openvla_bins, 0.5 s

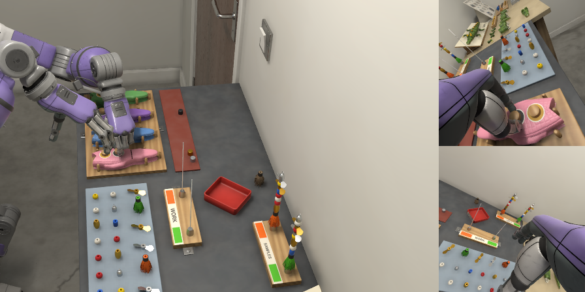R -289 -15 1207, -6 76 65, 100 9 -2, 96, tips 15 -12 123, 21 106 124, 4 106 125, -13 107 122. L -273 7 1558, -6 76 65, -44 -60 66, 7, tips 15 -31 125, 16 -61 125, 7 -44 68, -10 -41 60. Base. Camera 1088, 6 -76 -65

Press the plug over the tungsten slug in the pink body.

128 128 128 128 128 128 255 128 128 128 128 128 128 128 128 128 128 128 128 128 128 128 128 128 128 32 128 134 129 127 122 129 128 128 128 128 128 129 128 128 128
